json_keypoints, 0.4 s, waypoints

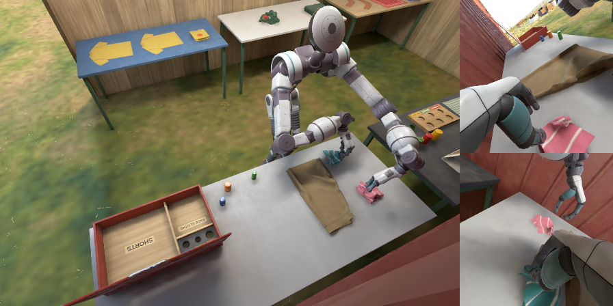R 551 65 63, 0 0 -100, 99 -10 0, 1, tips 22 50 151, 30 72 154, 6 71 154. L 865 7 121, 0 0 -100, 0 100 0, 45, tips 21 -25 153, 30 -91 154, 6 -90 154. Base. Camera 1200 -1077 1369, -57 25 -78, 39 92 0
{"right": {"points": [551.3, 64.7, 182.7, 540.8, 65.6, 62.7, 561.5, 63.5, 62.7], "thumb": [22.2, 50.4, 151.4], "index": [29.6, 71.6, 153.6], "middle": [5.7, 71.4, 153.6]}, "left": {"points": [864.8, 7.2, 241.4, 864.8, 40.1, 121.4, 864.5, -25.4, 121.3], "thumb": [20.8, -24.8, 153.5], "index": [29.8, -91.0, 154.3], "middle": [5.7, -90.4, 154.2]}, "base": [0.0, 0.0, 0.000]}

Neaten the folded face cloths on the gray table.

{"right": {"points": [545.3, 42.2, 186.2, 535.4, 42.7, 66.2, 555.3, 41.3, 66.2], "thumb": [22.5, 55.8, 149.6], "index": [29.4, 66.5, 151.8], "middle": [5.8, 71.0, 152.6]}, "left": {"points": [865.6, 7.0, 241.1, 864.9, 39.9, 121.1, 864.6, -25.8, 121.1], "thumb": [21.1, -24.1, 153.3], "index": [29.8, -91.1, 154.2]}, "base": [0.1, 0.0, 0.000]}
